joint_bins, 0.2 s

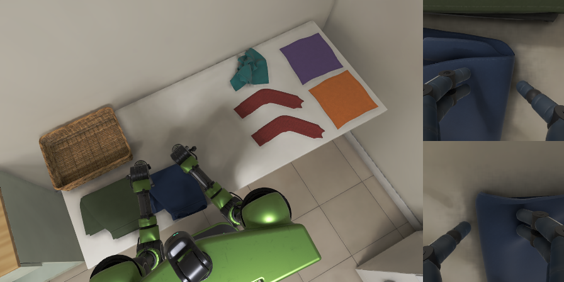R joints -20 9 94 -11 -73 -160, 532 -72 38, -14 0 -99, -99 0 14, 60, tips 0 -39 146, 12 38 147, -12 38 147. L joints -13 6 97 -7 -73 -167, 530 127 38, -14 0 -99, 99 0 -14, 60, tips 0 39 145, 12 -38 147, -12 -38 147. Torso joints 652. Base. Camera 26 -60 1560, 34 -12 -93, -41 -91 -3

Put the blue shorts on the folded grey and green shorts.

128 127 123 128 134 129 121 128 128 128 128 128 128 128 128 128 128 127 123 128 134 129 120 128 128 128 128 128 128 128 128 128 128 128 128 128
